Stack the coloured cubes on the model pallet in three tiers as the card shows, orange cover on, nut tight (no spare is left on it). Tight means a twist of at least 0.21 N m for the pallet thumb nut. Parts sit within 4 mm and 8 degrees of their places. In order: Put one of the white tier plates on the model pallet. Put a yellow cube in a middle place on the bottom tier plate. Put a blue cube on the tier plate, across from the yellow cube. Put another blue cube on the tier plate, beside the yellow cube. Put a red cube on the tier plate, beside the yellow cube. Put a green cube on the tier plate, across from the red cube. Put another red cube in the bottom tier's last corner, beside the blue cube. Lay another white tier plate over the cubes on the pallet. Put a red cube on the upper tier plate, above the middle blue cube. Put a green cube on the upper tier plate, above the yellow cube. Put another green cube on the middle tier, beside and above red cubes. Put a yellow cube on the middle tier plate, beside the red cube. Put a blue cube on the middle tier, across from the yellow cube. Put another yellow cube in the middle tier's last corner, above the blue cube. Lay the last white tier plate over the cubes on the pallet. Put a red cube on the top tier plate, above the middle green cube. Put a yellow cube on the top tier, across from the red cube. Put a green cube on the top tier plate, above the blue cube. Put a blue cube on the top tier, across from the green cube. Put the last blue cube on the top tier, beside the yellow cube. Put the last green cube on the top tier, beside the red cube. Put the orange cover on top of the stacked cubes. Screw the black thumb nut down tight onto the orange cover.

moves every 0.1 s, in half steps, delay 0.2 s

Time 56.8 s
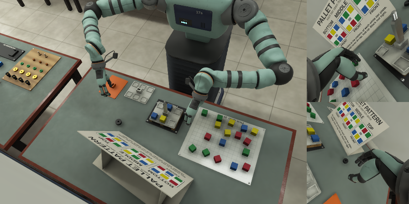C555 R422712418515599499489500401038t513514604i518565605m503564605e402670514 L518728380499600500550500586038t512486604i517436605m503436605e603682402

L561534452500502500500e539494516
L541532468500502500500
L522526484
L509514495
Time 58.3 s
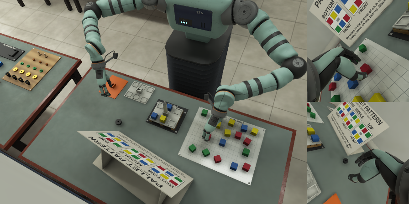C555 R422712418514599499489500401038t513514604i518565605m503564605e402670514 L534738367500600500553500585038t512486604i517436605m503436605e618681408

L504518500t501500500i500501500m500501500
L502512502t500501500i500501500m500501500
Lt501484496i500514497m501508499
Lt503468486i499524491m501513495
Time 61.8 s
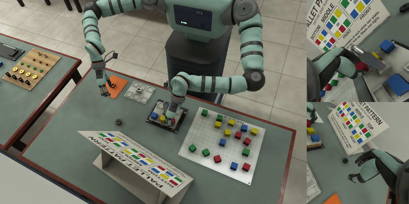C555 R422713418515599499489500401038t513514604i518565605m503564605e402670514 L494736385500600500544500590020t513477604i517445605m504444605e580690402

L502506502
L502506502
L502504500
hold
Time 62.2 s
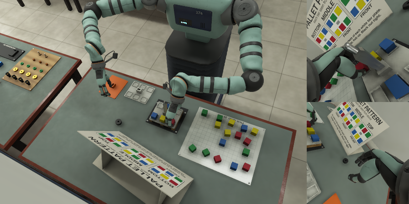C555 R422713418515599499489500401038t513514604i518565605m503564605e402670514 L494738385500600499541501591020t513477604i517445605m504444605e579691402

L502498502
hold
Lt502481494i500512496
Lt501485496i500510497m500504499
Lt500495499i500503499m500502500
L502500500t500501500i500499500m500499500
Lt500501500i500499500m500499500
L504496502t500502500i500498500m500498500
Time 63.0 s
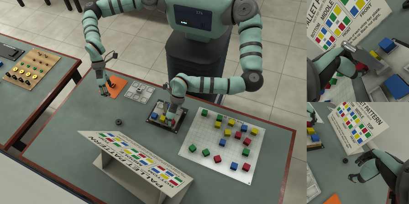C555 R422713418515599499489500401038t513514604i518565605m503564605e402670514 L494738385500600499541501591021t513478604i518445605m504444605e579691403

L504492502t500502500i500498500m500497500
L502488500t500505500i500494500m500494500
L502476500t500506500i500493500m500494500
L504464498500502500500i500494500m500495500
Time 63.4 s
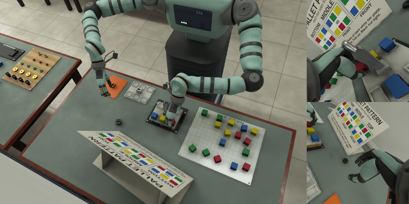C555 R422713418515599499489500401038t513514604i518565605m503564605e402670514 L494738385500600499541501591026t512481604i518442605m503441605e579691402

L511460487500508500500
L521462474500516500500
L532472461500520500500
L539484450502522500500
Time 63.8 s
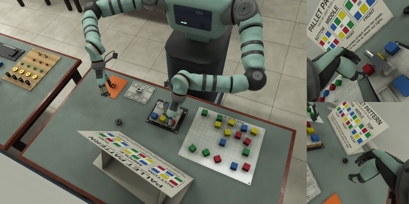C555 R422713418515599499489500401038t513514604i518565605m503564605e402670514 L495731383500600499545501589038t512486604i518436605m503436605e580688401

L542496444502524500500
L542502444500524500500
L541506448500524500500
L539510450500522500500
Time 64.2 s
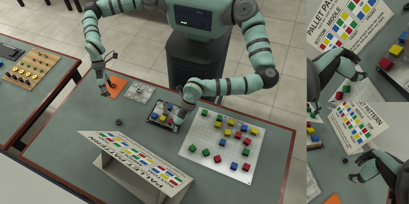C555 R422712418515599499489500401038t513514604i518565605m503564605e402670514 L503729371500600500560500580038t512486604i518436605m503435605e591684400

L537512451500520500500
L534514457500520500500
L530518465500518500500
L523520470500516500500
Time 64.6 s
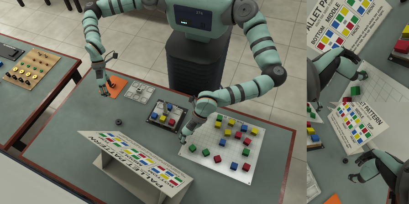C555 R422712418515599499489500401038t513514604i518565605m503564605e402670514 L511732360501600500573499568038t512486604i518436605m503435605e598684401

L514520481498510500500
L509520491498506500500
L506512499
L502502502
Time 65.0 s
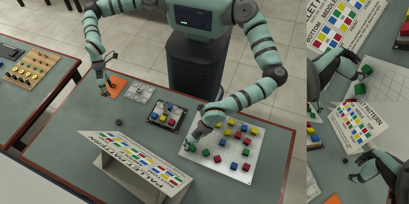C555 R422712418515599499489500401038t513514604i518565605m503564605e402670514 L516737354501600500580500560038t512486604i518436605m503435605e599685402

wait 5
L500496502
hold
hold
L502508502502500502500t500496500i500503500m500503500
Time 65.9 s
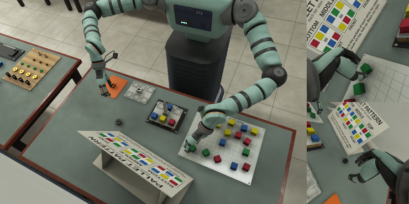C555 R422712418515599499489500401038t513514604i518565605m503564605e402670514 L516738354501600500580500560038t512486604i518436605m503435605e599686402

L502520502t500491500i500509500m500509500
L500522502t501495500i500503500m500502500
L500520502t502482496i500512497m500506498
L502512502t500498500i500504500m500504500
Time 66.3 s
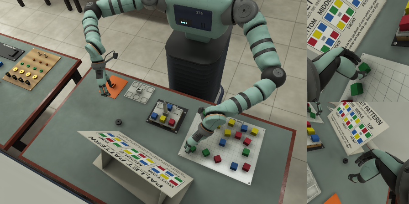C555 R422712418515599499489500401038t513514604i518565605m503564605e402670514 L516741354500600500580500560028t512481604i518441606m503440606e599687403

Lt500503500i500499500
Lt500492498i500506498m500502499
Lt503473490i499516494m500506497
L502494502t505460479i499525489m500510494
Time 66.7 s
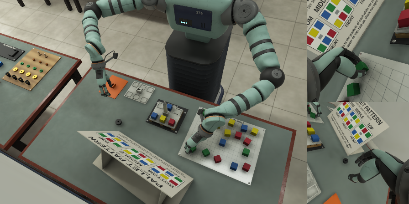C555 R422712418515599499489500401038t513514604i518565605m503564605e402670514 L516744354500600500580500560024t513479604i518443605m503443606e598689403

L502488502t506461479i499525489m500512495
L502476502i499527489m501513495
L500464504t505464480i500526489
L497458514500496500500t504466482i500525490m501512496e503476494
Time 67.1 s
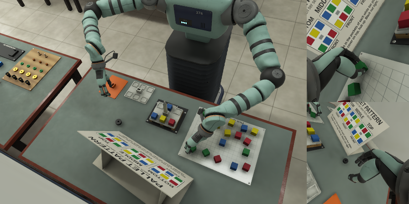C555 R422713418515599499489500401038t513514604i518565605m503564605e402670514 L516743354500600500580500560019t513475603i517444604m503443604e599689403

L495460526500492500500t504470485i499522491m500511496
L492468539500488500500t503473488i501520493m500509497
L489478551500484500500t502476490i503518494m500507498
L486486559500484500500t502478492i500516495m500507498
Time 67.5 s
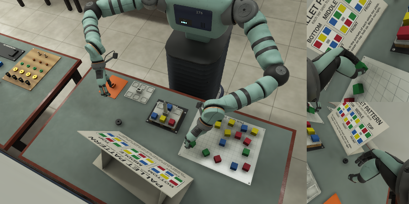C555 R422712418515599499489500401038t513514604i518565605m503564605e402670514 L515734358500600500577500563019t513475604i516443605m503444605e600684402

L484492563502484500500t501480493i499515496m500506498
L483494565502482500500t501481494i499514496
L483496567500480500500t501482494i499513496m500505498
L483498569500480500500t502483494i500512496
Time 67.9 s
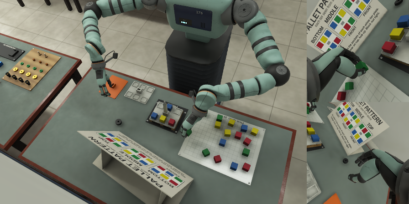C555 R422713418515599499489500401038t513514604i518565605m503564605e402670514 L511732371500600500568500573020t513476604i517444605m504443605e601684402

L481498570500482500500t502484494i500511496
L481500570500482500500t502482494i500512496
L479502570502480500500t503478492i500515495m500507498
L482504562502482498500t503474489i500517494m500508497
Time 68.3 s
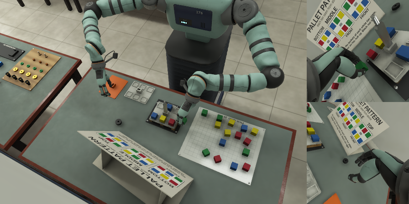C555 R422712418515599499489500401038t513514604i518565605m503564605e402670514 L507732386499600500557501582020t513476604i517444605m503443605e597687402

L485506553500484498500t503473489i499518494
L488508543500490500500t503472488i499519493m500510496
L491508529500494500500t503473489m500510497
Lm500509497
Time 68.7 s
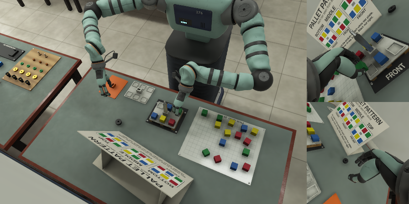C555 R422713418515599499489500401038t513514604i518565605m503564605e402670514 L503734399500600500546500589019t513475604i518444605m503443605e588691402

L502500504t503475490i499518494
Lt503476491i499516495m501508497
Lt503478492i499515495m501507497
Lt503479493i499514496m500507498
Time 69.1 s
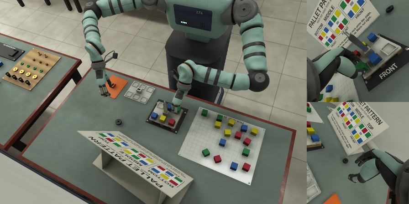C555 R422713418515599499489500401038t513514604i518565605m503564605e402670514 L502735401500600500544500590019t513476604i518444605m503443605e585693403

L502500502498498502500t502480494i499513496m500506498
L502502502496494504500t502481494
L502504502t502482494
L502506502t502483494i499512496
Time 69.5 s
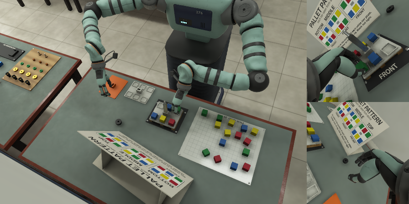C555 R422713418515599499489500401038t513514604i518565605m503564605e402670514 L502736401499600499543501590020t513476604i519444605m504443605e585693403

L504508502m500505498
L504506502m500506498
Lt503480493i499513496
L502498500t503478492i499514495m500507497
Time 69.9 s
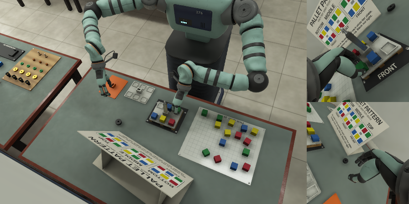C555 R422713418515599499489500401038t513514604i518565605m503564605e402670514 L502738402499600498542502591020t513476604i518444605m504443605e585695404

hold
hold
Lt503477491i499515495m500507498
Lt503476491
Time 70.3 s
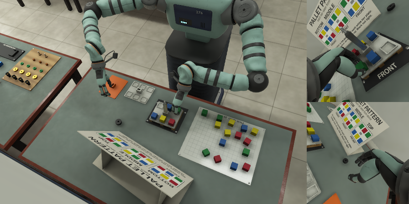C555 R422712418515599499489500401038t513514604i518565605m503564605e402670514 L502738401499600498542502591020t513476604i518444605m504444605e585695404

hold
L502498500
hold
Lt503478492
hold
Lt503479493i499514496
L502500500t501489497i499507498m500503499
Lt499500500i500501500m500500501
Lt500501500i500499500m500499500
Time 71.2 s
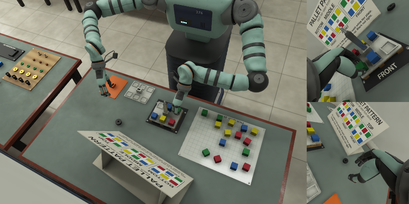C555 R422712418515599499489500401038t513514604i518565605m503564605e402670514 L502738401499600498542502591020t513476604i518444605m504443605e585695404

Lt500501500i500498500m500498500
L504496502t500501500i500498500m500498500
L504490502t500502500i500497500m500497500
L502484500t500508500i500493500m500493500
L504476500i500495500m500495500
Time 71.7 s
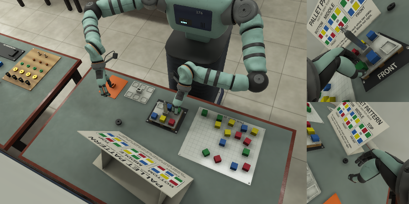C555 R422713418515599499489500401038t513514604i518565605m503564605e402670514 L502738401499600498542502591024t513478604i518442605m504441605e585695404

L517474494e513478491
L536476484498500498500i500499500
L559482472498500496500
L578486462499500494500
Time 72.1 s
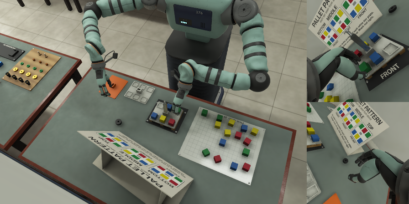C555 R422713418515599499489500401038t513514604i518565605m503564605e402670514 L503734400499600498542502591037t513485604i518436605m504436606e587692403

L589490457497500492500
L591494455497498492500
L591496455497498490500
L589496455497500490500
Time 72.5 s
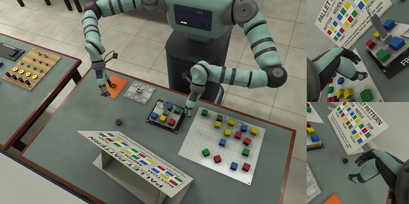C555 R422712418515599499489500401038t513514604i518565605m503564605e402670514 L519732392503600496542502591038t513486604i518436605m504436606e602686403

L589498455497500492500
L589500455499498492500
L591502455499498492500
L589504455497500492500e551460529
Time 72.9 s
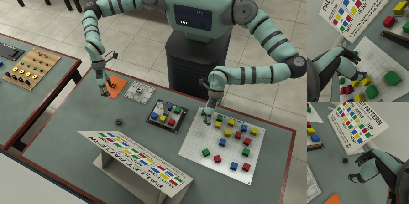C555 R422712418515599499489500401038t513514604i518565605m503564605e402670514 L539731382510599494542501591038t513486604i518436605m504436606e620679408

L583510458497500492500
L574514463497498492500
L557516472
L536518484498500498500
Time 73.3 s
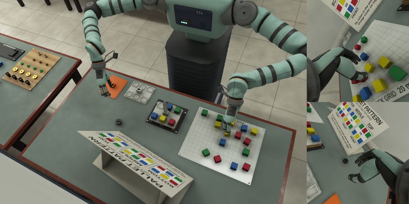C555 R422712418515599499489500401038t513514604i518565605m503564605e402670514 L559733371516598493541500591038t513486604i518436605m504436606e632670415

L519516494498500498500
L506506499
hold
hold
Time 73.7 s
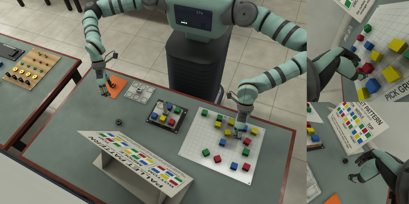C555 R422712418514599499489500401038t513514604i518565605m503564605e402670514 L568738367519598492541500591038t513486604i518436605m504436606e635669418

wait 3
L500496504
hold
hold
L498510502t500497500i500503500m500504500
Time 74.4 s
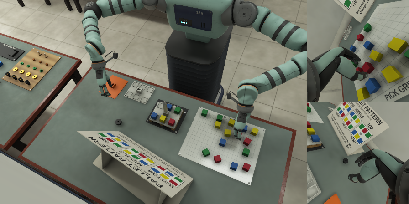C555 R422712418514599499489500401038t513514604i518565605m503564605e402670514 L568738367519598492541500591038t513486604i518436605m504436606e635669418

L498524502500502498500t500491500i500509500m500506500
L500526502t500489500i500506500
L502520502t500495500i500506500m500506500
L502510502t500496500i500504500m500506500
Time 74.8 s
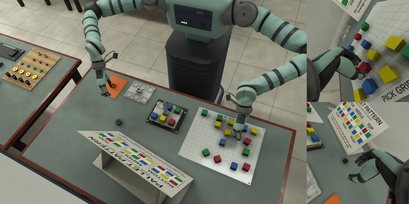C555 R422712418514599499489500401038t513514604i518565605m503564605e402670514 L568741367520598492541499591029t513481605i518441606m504440606e635671418

L502502502t500493498i500507498m500503499
Lt502476492i499516495m500506497
Lt504465483i499522490m500510495
L500494500t504469486i499520492m500509496
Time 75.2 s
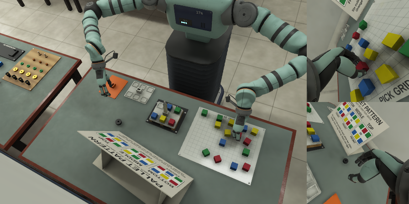C555 R422712418514599499489500401038t513514604i518565605m503564605e402670514 L568744367520598491541500591021t513478605i518445605m504444606e634673418

L500490502t504471487m500510496
L500474502t503473489i499519493
L498456504t503475490i499518494m501509497
L487444513t503478492i499515495m501508497
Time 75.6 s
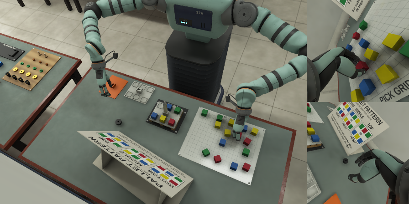C555 R422713418514599499489500401038t513514604i518565605m503564605e402670514 L568743367520598492541499591019t513476604i518445605m503444605e634673418

L472438523t502481494i499514496m500507498
L448446539t502484495i499512496m500506498
L430456551t502485496i499511497
L422464558502502500500t502486496i499510497m500505498e449514463
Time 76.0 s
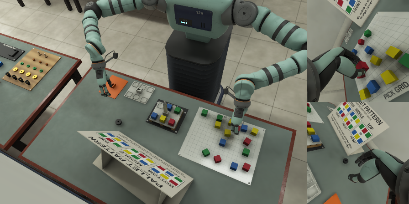C555 R422712418514599499489500401038t513514604i518565605m503564605e402670514 L563731371520598491541500591020t513476604i518444605m503444605e634668417

L417474562t502486496e436520457
L417482564t502485496i500510497m500504499
L417486564t502483495i500511497m500505499
L415488562t502482494i500512496
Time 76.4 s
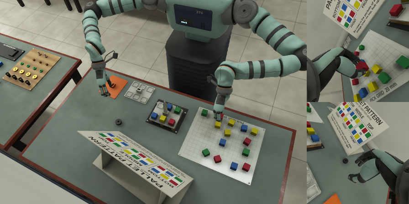C555 R422713418514599499489500401038t513514604i518565605m503564605e402670514 L545724384519598492542499591020t513477604i517445605m503444605e624671409

L415490562
L415492562500502500500t501483495
L415494562
L414494560
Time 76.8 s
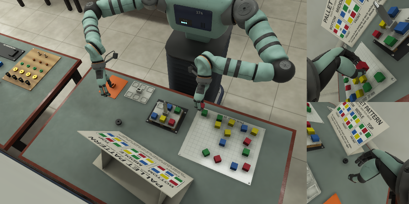C555 R422713418514599499489500401038t513514604i518565605m503564605e402670514 L526723397519598492542499591020t513477604i518445605m503444606e602676401

L412496555
L410500551500502502500
L409504543
L415510526e419524526
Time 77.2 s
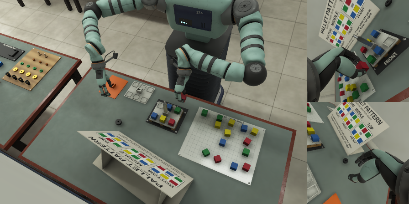C555 R422713418514599499489500401038t513514604i518565605m503564605e402670514 L506722410520598491543499590020t513477604i518445605m503444606e576676398

L425520508e439538528
L437534492
L449544485
L471542487t502484495i499511497
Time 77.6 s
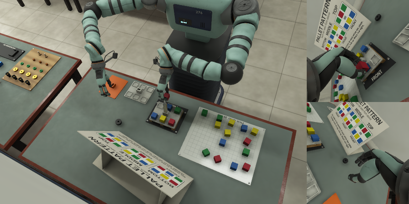C555 R422713418515599499489500401038t513514604i518565605m503564605e402670514 L487727414520598491543499590020t513477604i518445605m503444606e557679404

L489534493
L498518498
L504504500500502502500
hold
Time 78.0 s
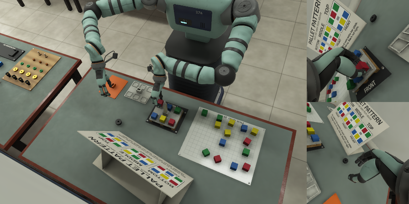C555 R422713418515599499489500401038t513514604i518565605m503564605e402670514 L480735412519598492543499590020t513477604i517444605m503444606e552686408

L502496500500500502500
L502498500
L502500500498500500500
L504502500496500500500
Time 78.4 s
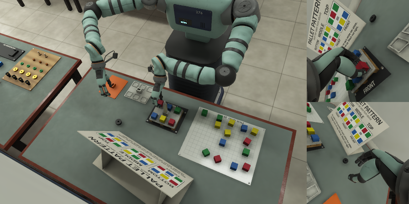C555 R422713418515599499489500401038t513514604i518565605m503564605e402670514 L480736412519598491544500590020t513477604i517444605m503444606e552687408

L504504500
L502504500
L502504500
L504506502
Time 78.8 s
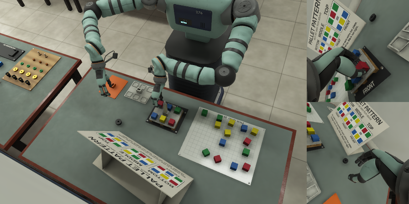C555 R422713418515599499489500401038t513514604i518565605m503564605e402670514 L481737411519598490544501590020t513477604i517444605m503444606e552688408

hold
L502500500
hold
hold
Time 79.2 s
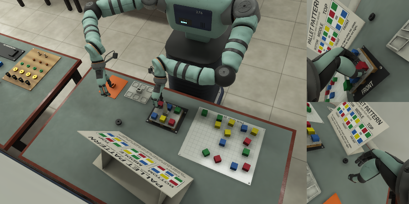C555 R422713418515599499489500401038t513514604i518565605m503564605e402670514 L481738411519598490544501590020t513477604i517445605m503444606e552688409

Lt500488497i500508498m501503499
R506498503 L502500500t500496499i500503499m500501499
R517506512498504496500 L502498500t500501500i500499500m500499500
R530514523497510490500 Lt500501500
R545526535496516483500 L504494502t500502500i500498500m500498500
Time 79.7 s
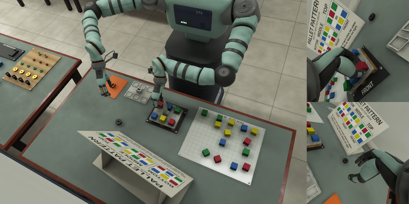C555 R422713418515599499489500401038t513514604i518565605m503564605e402670514 L480738411519598490544501590021t512477604i517444605m503444606e552689409

R556534542494520481500 L504488502t500502500i500497500m500497500
R560536544494520481500 L502474500500502500500t501505500i500494500m500494500
R560538544494520479500 L504460496500504500500t500506500i500493500m500493500
R558540544494520479500 L510450483502508502500t500505500m500495500
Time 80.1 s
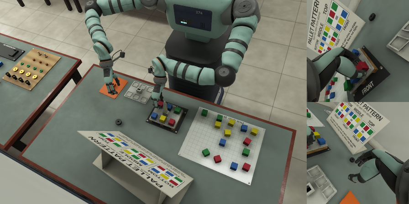C555 R431719425525597493478499403038t513514604i518565605m503564605e402672521 L481737411519598490544501590025t512480605i517442605m503442605e552688408

R558542544494520479500 L516444465502514502500
R554544540494518481500 L524450446504518502500i501499500
R545542533496516483500 L533462435506520503500
R530534521497512488500 L543478432504522502500
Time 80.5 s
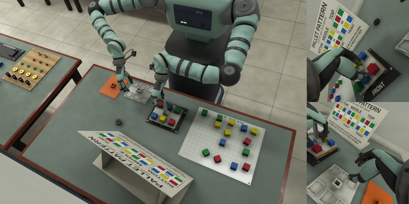C555 R444728434538591483462498407038t513514604i518565605m503564605e403679529 L482727407517598489550501587037t512485605i517435606m503435606e557683405

R517526512499506494500 L551488431504522504500
R509514507500502498500 L555496433506520505500
L559502436504520502500
L559504438504522502500
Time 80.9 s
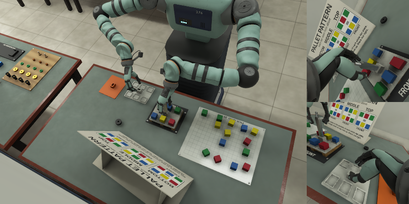C555 R451736439544587477454500411038t513514604i518565605m503564605e405688534 L491722392513599490564499577038t512486605i518435606m503435606e574681400

L558504440504520504500
L558506444504520504500
L558508448504520502500
L555508449504518502500
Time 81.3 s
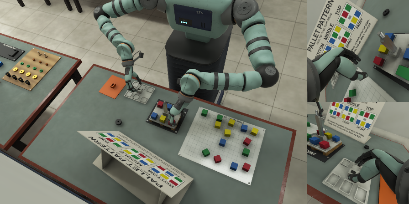C555 R451737439544587477454500411038t513514604i518565605m503564605e406689534 L503724378509599492575498566038t512486605i518435606m503435606e591682400

L553508451504518502500
L549510453504516502500
L549508455504516502500
L549508457504516502500
